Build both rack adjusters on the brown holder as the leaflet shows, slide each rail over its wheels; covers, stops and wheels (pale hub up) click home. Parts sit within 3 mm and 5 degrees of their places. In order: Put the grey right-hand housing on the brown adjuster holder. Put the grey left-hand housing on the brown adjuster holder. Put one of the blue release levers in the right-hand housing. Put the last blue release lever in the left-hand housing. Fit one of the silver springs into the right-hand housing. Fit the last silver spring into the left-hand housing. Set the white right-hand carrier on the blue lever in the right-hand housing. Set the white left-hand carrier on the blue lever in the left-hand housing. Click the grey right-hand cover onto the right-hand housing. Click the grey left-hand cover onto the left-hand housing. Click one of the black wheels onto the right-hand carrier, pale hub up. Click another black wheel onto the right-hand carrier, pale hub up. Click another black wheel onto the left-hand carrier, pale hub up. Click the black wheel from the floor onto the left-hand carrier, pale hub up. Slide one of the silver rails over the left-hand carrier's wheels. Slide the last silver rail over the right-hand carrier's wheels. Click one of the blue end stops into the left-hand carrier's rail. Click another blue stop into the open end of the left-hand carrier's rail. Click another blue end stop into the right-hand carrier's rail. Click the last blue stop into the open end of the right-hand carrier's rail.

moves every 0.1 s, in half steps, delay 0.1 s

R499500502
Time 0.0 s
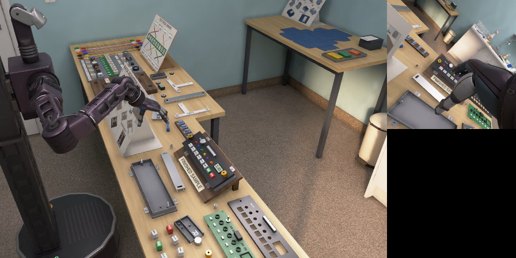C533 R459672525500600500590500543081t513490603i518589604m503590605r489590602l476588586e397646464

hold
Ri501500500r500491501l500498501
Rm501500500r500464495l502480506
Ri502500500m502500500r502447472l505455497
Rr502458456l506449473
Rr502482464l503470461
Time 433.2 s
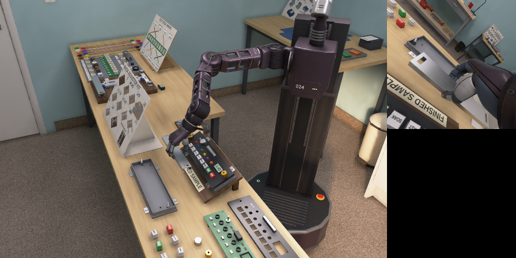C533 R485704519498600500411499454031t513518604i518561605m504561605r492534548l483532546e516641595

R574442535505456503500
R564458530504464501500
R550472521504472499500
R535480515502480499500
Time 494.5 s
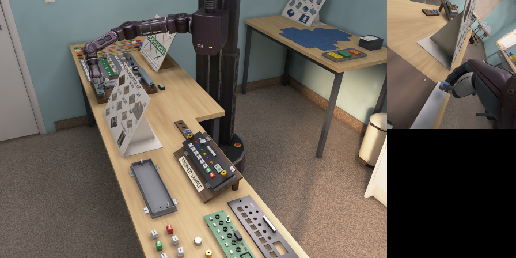C533 R368709675501600498539498408003t513531604i519547605m506547605r492534549l483532545e405652739

R504510499496502501500
R503510497
R502510499498500501500
R502510499498500501500
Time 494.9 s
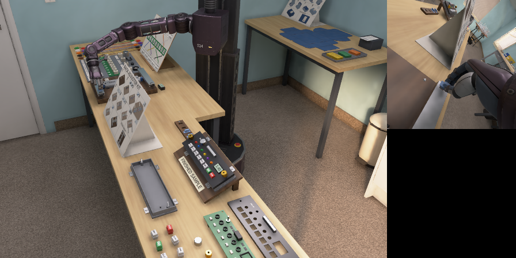C533 R368711674500600496538496408003t513531604i519547605m506547605r492534549l483532545e405653739

R504510499
R504508501
R502508501
R502510501
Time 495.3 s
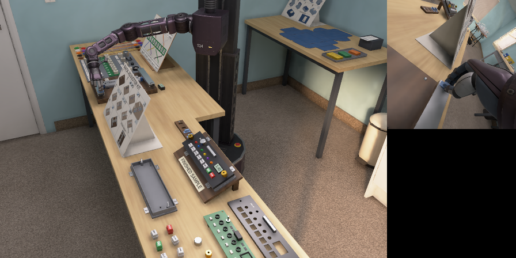C533 R368713674500600495538495408003t513531604i519547605m506547605r492534549l483532545e405654739

R502510499
R502508501500500500500
R502508501
R500500500
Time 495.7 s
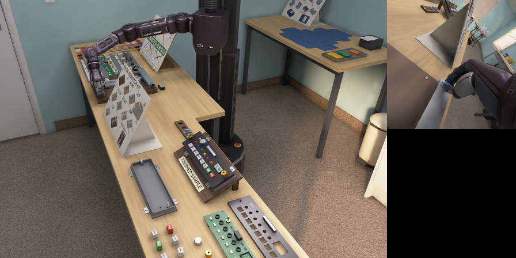C533 R368714674500600494538495408003t513532604i519547605m506547605r492534549l483532545e405655739

hold
R502502499
hold
hold
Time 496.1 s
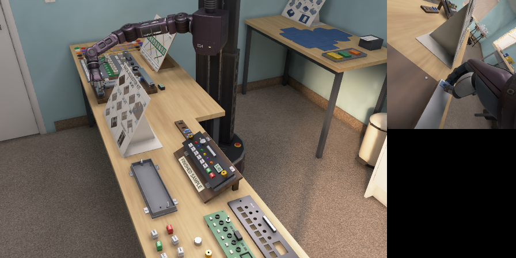C533 R368714674500600494538495408003t513531604i519547605m506547605r492534549l483532545e405655739

hold
R502506501
R502510501
R502514501
R502518501
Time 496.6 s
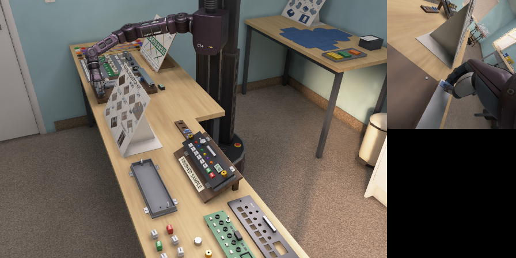C533 R368714674500600494538494408002t513532604i519547605m506547605r492534549l483532545e405655739

R501518502
hold
hold
hold
R502510501
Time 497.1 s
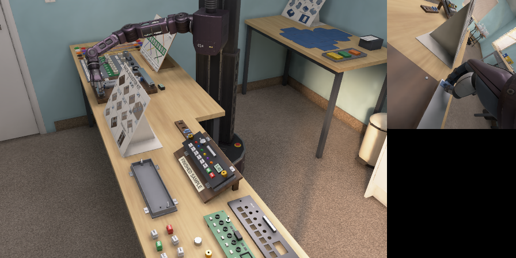C533 R368715674500600494538494408002t513532603i519547605m506547605r492534549l483532545e405656738

R502504501
R501498502
R502494501
hold
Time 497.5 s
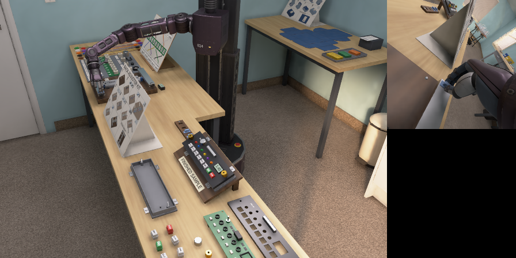C533 R368714674500600495538495408003t513532603i519547605m506547605r492534549l483532545e405655739

R502496499
hold
hold
hold
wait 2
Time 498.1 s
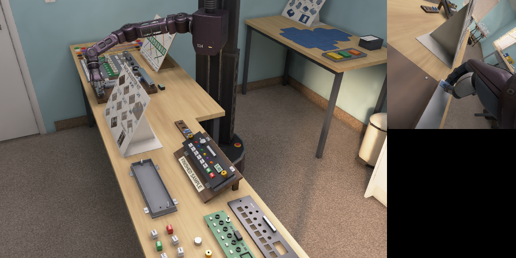C533 R368714674500600495538495408003t513532604i519547605m506547605r492534549l483532545e405655739

hold
R504496501
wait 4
R505498503
hold
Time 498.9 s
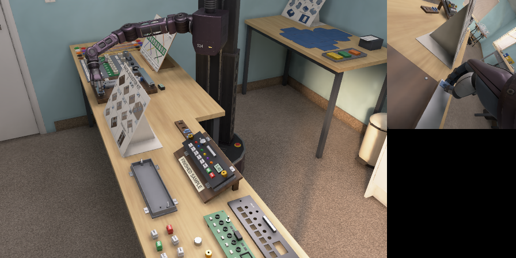C533 R368714674500600495538495408003t513532604i519547605m506547605r492534549l483532545e405655739

hold
hold
Rt501510497i499494498m499495498l499500500
Rt500501500i500499500m500499500l500500501
Rt500498500i500502500m500502500l501500500
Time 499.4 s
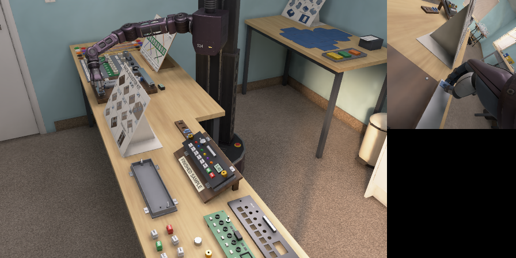C533 R369714675500600495538495408004t513531604i520547606m506547605r491534549l482532545e405655740

Rt500497500i500504500m500504500l501500500
hold
hold
Ri500502500m500502500r500500502l500500501
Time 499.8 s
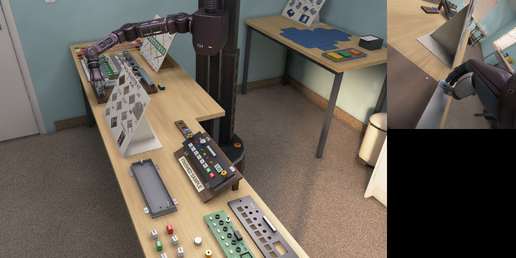C533 R369714675500600495538495408011t513528604i520551606m506551606r491534549l482532546e405655740

Rr500500503l500500503
R502496501t500499501m499501500r500499503l500500502
R502492501r500499503
R502482501t500499500r500500502l500500501
R502470499r500500502
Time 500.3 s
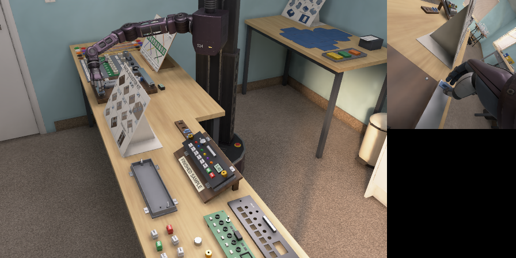C533 R369713675500600495538495408013t513527605i520552606m505552605r492533552l482532548e405654741

R502462501
R502460501r500500502l501501501
R502464501
R504472499
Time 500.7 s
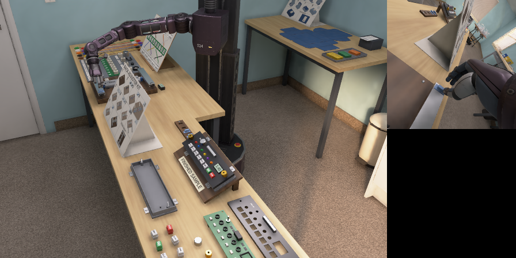C533 R369706675500600495538495408014t513526604i520552606m505552605r492533554l482532549e405652742

R504482499l500500501
hold
hold
hold
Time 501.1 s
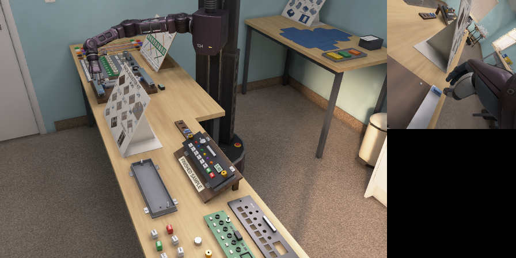C533 R369703675500600495538495408014t513526604i520552606m505552605r492533555l482532550e404650743

hold
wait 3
R527498501t500497500i500503500m500503500
R554500499
R583500500
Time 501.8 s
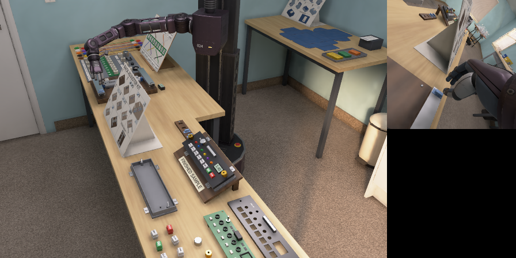C533 R372703674500600495538495408017t513525604i520554606m505554605r492533555l482532550e404650745

R605502498502498499500
R622502499
R632502498
R636502497502498499500
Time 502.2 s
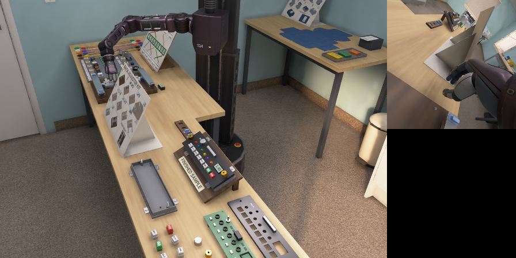C533 R398703674500600496539496408019t513523604i520555606m505555606r492533555l482532550e405647758

R634504496
R634504496501498498500
R635502491
R633502479501498498500e493504458
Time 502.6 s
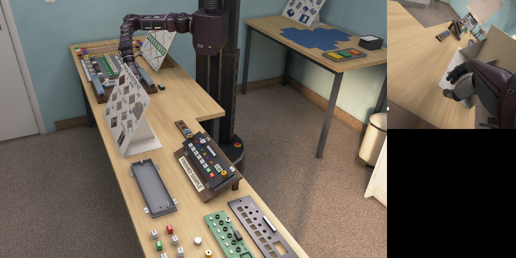C533 R425704673500600497540497408019t513523604i520555606m505555606r492533555l482532550e405647759

R629504462502498499500
R616504439502498499500
R605504421
R592502404
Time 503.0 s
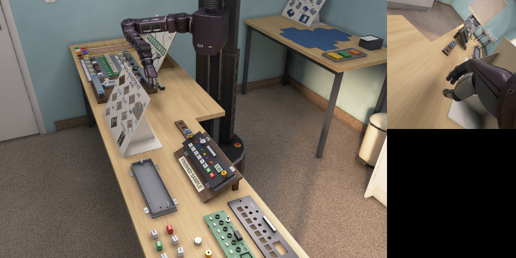C533 R449705661500600498541498409019t513523604i520555606m505555606r492533555l482532550e405651739

R580502393500498500500
R570502387e541516370
R568504386500498500500e550508376
R565502384
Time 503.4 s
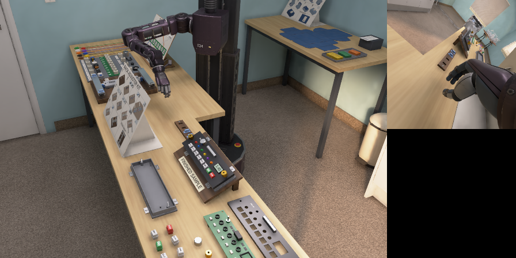C533 R465706638500600499543499410019t513523604i520555606m505555606r492533555l482532550e413655711

R565502384500500500500
R566502386
R566502386500500500500
R561500390
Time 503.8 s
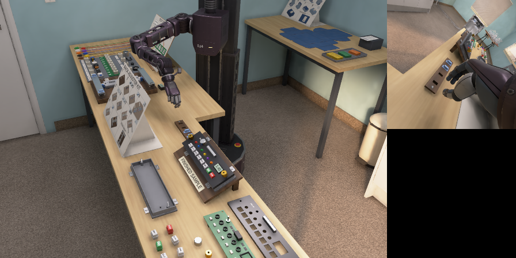C533 R479707614501600501543500410019t513523604i520555606m505555606r492533555l482532550e429657689

R558502395
R550502411498500501500
R540506429
R520518461
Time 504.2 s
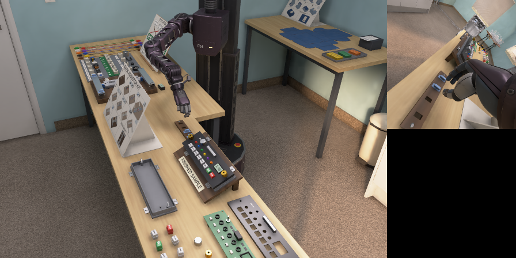C533 R489707597501600501544501410019t513523604i520555606m505555606r492533555l482532550e446658678

R504528486
R496522499498500501500
hold
R500500500
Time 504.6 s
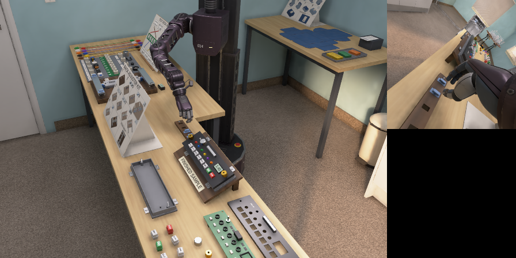C533 R490711593501600501544500410019t513523604i520555606m505555606r492533555l482532550e453660675

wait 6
R501500502
hold
R501500502
hold
hold
R501514504501502502500e502500499
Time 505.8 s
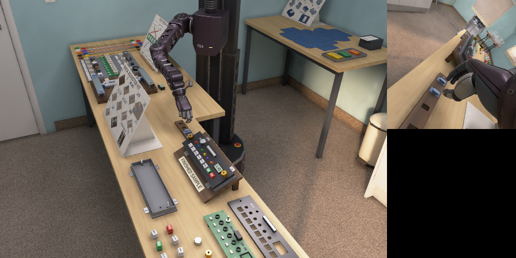C533 R490712593501600500544500410019t513523604i520555606m505555606r492533555l482532550e453660675

R501532504499506502500e502508501
R501546504499506502500
R501552504
R503550503500502500500
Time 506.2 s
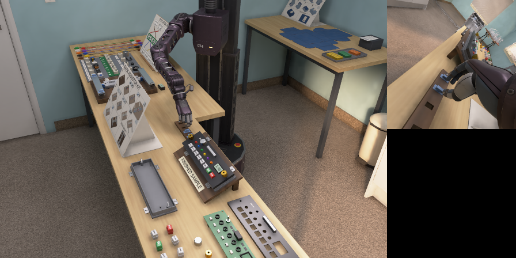C533 R490720594499600500541501409019t513523604i520555606m505555606r492533555l482532550e454664675

R502538501
R501524502
R502514501
hold
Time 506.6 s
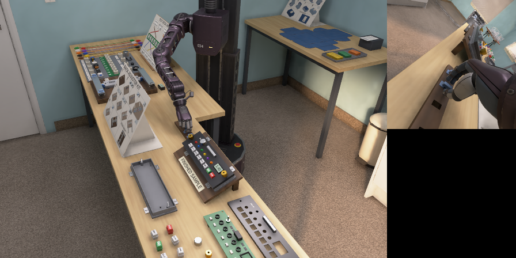C533 R490726594499600500540500408019t513523604i520555606m505555606r492533555l482532550e456667675

hold
R500498500
hold
hold
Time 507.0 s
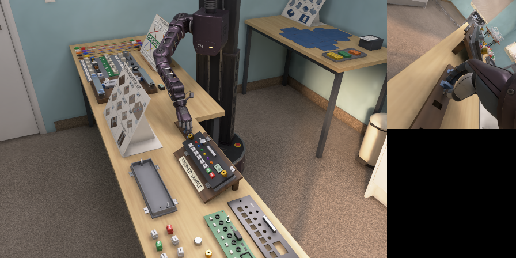C533 R490727594499600500540500408019t513523604i520555606m505555606r492533555l482532550e457667675

Rt500505501i500494500m500494500
Rt500505501
Rt500505500i500493500m500494500
Rt500507499i500493499m500494499
Rt500507499i500493499m500494499
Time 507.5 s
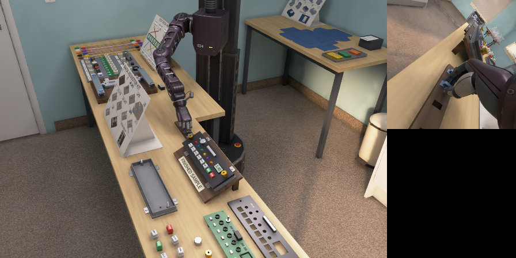C533 R490727594499600500540500408008t513528605i520548606m505549606r492533555l482532550e457667675

Rt500501500i500498500m500497500
Rt501509497i499495498m500497498l500500499
Rt502517493i498491496m499493496r500500498l500500498
Rt503524489i497488494m499490494l501500498
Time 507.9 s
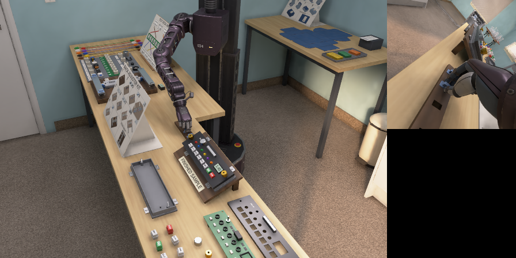C533 R490727594499600500540500408004t513530605i520546606m505547605r492533555l482532550e457667675

Rt502522490r500500497l501501498
Ri497488495m500489495l501501498
Rr500500498
Rr500500498l500500498
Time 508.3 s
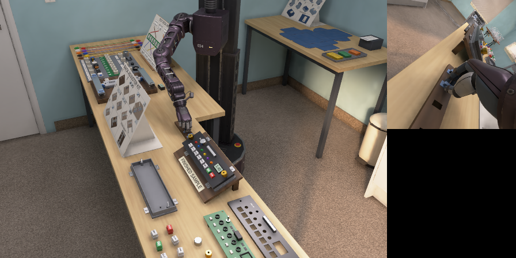C533 R490727594499600500540500408003t513531604i520546605m506547605r492533552l483533547e457667675

hold
Rm497489494r500500498l500500498
Rr500500498l501499500
Rm498491495
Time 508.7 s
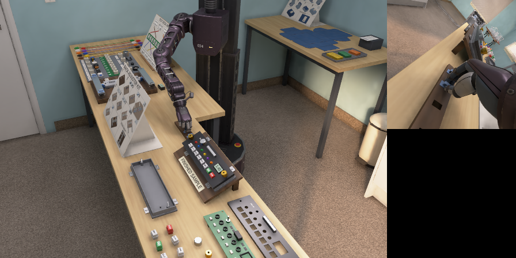C533 R490727594499600500540500408003t513531604i520546606m505547605r492533550l482533545e457667675

hold
hold
hold
Ri497487495
hold
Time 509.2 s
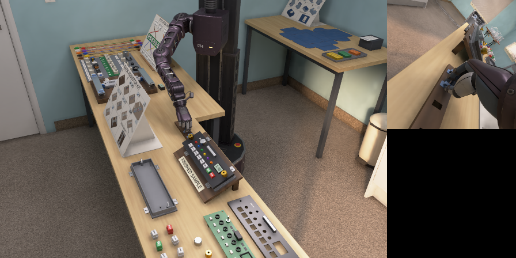C533 R490727594499600500540500408003t513531604i520546606m504547605r492533549l483532545e457667675

hold
hold
hold
R501476502
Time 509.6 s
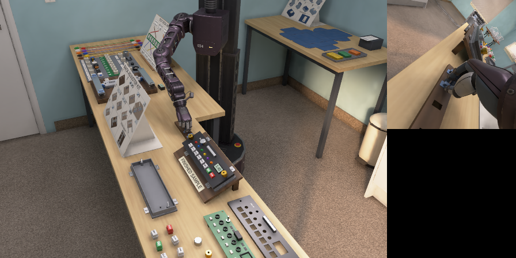C533 R490727594499600500540500408003t513531604i521546606m504547605r492533549l483532545e457667675

R501450504
R495422512
R484410525500498500500e443446510
R465416551500494500500e417450529
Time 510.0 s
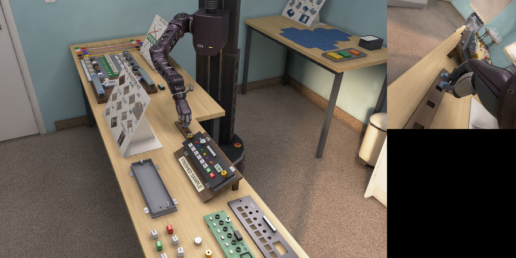C533 R489715595499600500540500408003t512531604i521546606m504547605r492533549l483532545e452663676

R447434577500492500500e397462554
R435458595500490500500
R431480602502490499500
R430492607502490499500
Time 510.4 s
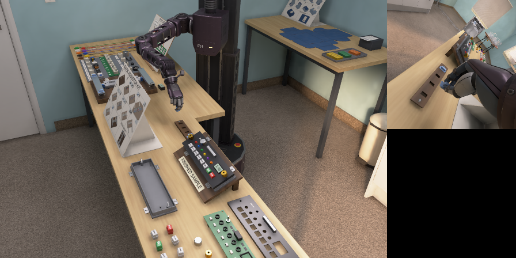C533 R477703611499600498545499411003t512531604i521545606m504547605r492533549l483532545e433655686

R430498607502488499500
R430498607502488499500
R428498605502488499500
R427498603502490499500e446486613
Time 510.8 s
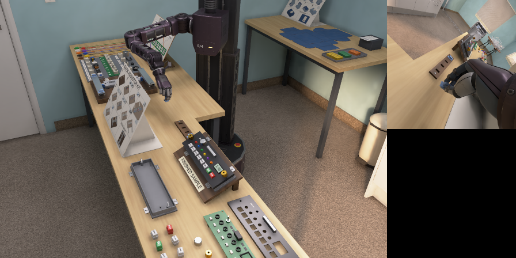C533 R462703633499600498552499415003t512531604i521545606m504547605r492533549l483532545e415654706

R427498601501488498500e457482614
R422496601501488498500
R417498598502488499500
R415498590502486499500
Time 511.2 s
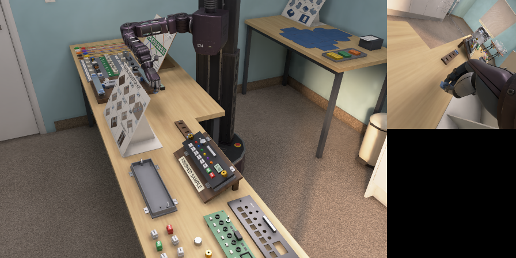C533 R444702657500600498559499420003t512531604i521545606m504547605r492533549l483532545e405650736

R410498585502486499500
R404498581502486499500
R402498579500484500500
R405496576500484500500
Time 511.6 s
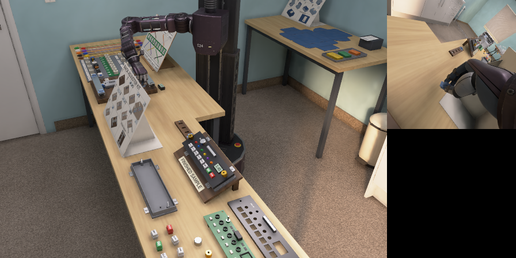C533 R427702672501600499566499425003t512531604i521545606m504547605r492533549l483532545e404648751

R412496570500486500500
R423498559502490499500
R437498549502492499500
R452498536500492500500
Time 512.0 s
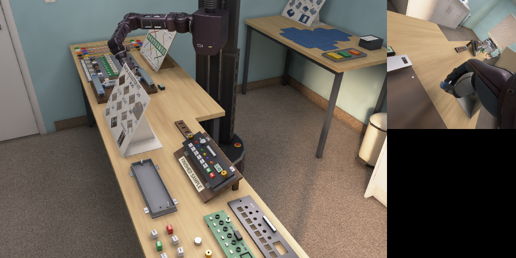C533 R408701687502600498573498432003t512531604i521545606m504547605r492533549l483532545e406645763

R466498526
R483500513
hold
hold
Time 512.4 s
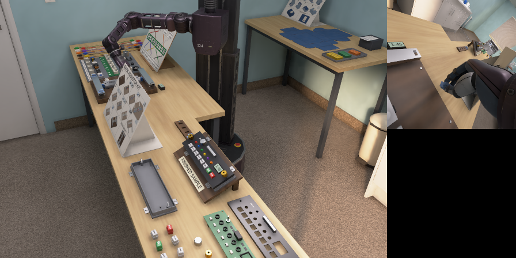C533 R403701691502600498575498434003t511531604i521545606m504547605r492533549l483532545e407645765

hold
hold
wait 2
R503498497
hold
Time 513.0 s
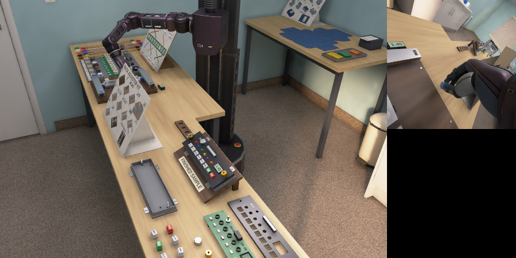C533 R403701690502600498575498434002t511531604i521545606m504547605r492533549l483532545e407645765

hold
hold
R500496500
R500484500e499484498
R502468499e499466498
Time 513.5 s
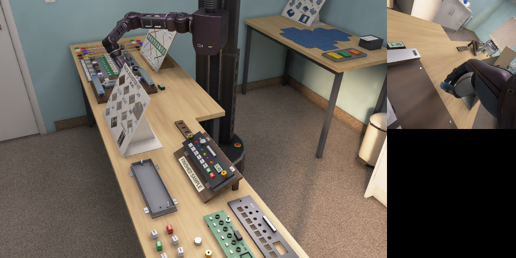C533 R403699690502600498575498434002t511531604i521545606m504547605r492533549l483532545e407644764

R504452499e499454498
R504444501e500452500
R502442499e500452500
R502448499e499454498
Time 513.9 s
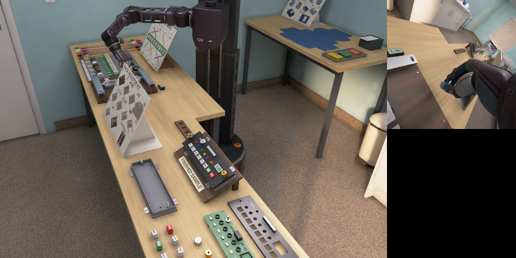C533 R403690690501600498575498434002t511531604i521545606m504547605r492533549l483532545e407636765

R502454499e499454498
R502458499e499454498
R502468499e499458496
R502482499500498500500e499476496
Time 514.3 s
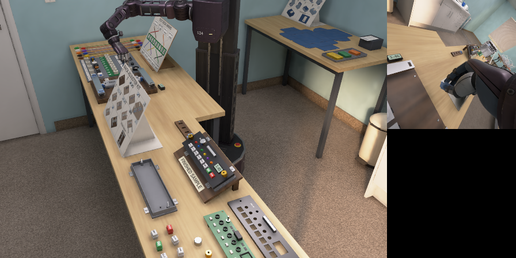C533 R403680690501600498575498434002t511531604i521545606m504547605r492533549l483532545e407627765

hold
hold
hold
hold
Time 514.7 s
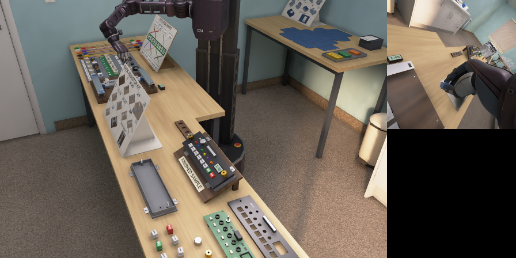C533 R403679690502600498575498434002t511531604i521545606m504547605r492533549l483532545e406624764

B499501497
B496503485
B491507467
B486510451
B483513442
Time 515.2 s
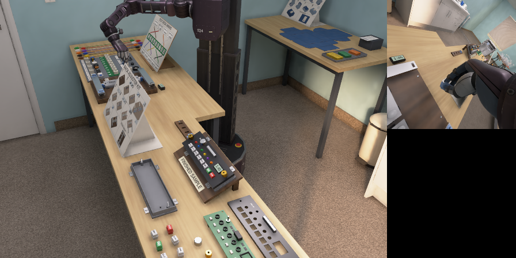C533 R402680696502600499572498431002t511531604i521545606m504547605r492533549l483532545e409624771

B483514440
B485512445
B489509458
B493505476
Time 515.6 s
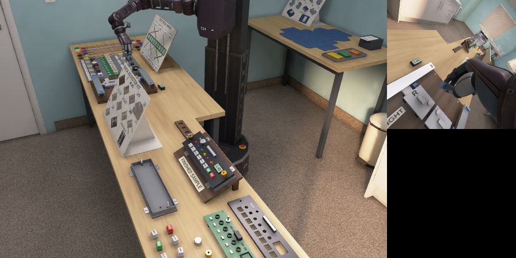C533 R405679726501600498558498419002t511531604i521545606m504547605r492533549l483532545e426624798

R497502497502500499500
R499502496
hold
hold
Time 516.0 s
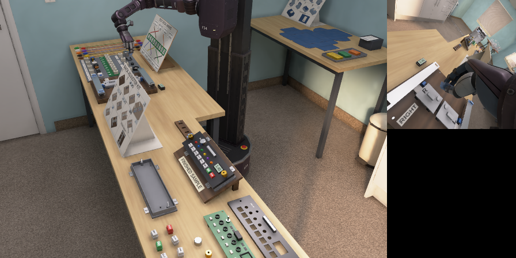C533 R405679730501600498556498417002t511531604i521545606m504547605r492533549l483532545e427624800

hold
hold
hold
hold
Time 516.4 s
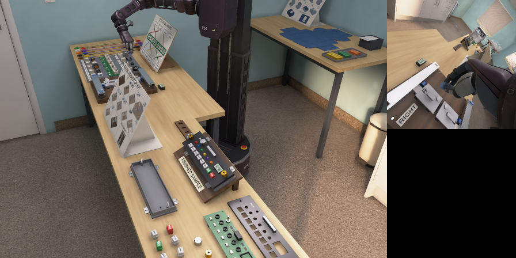C533 R405679729501600498556498417002t511531604i521545606m504547605r492533549l483532545e427624800

B500503495
B499513482
B499527464
B499538450
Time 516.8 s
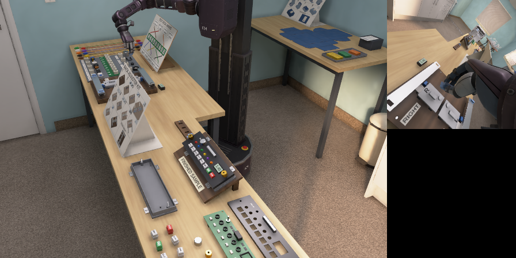C533 R407680734502600498552498414002t511531604i521545606m504547605r492533549l483532545e434624802

B499544441
B499545440
B499540446
B499530459
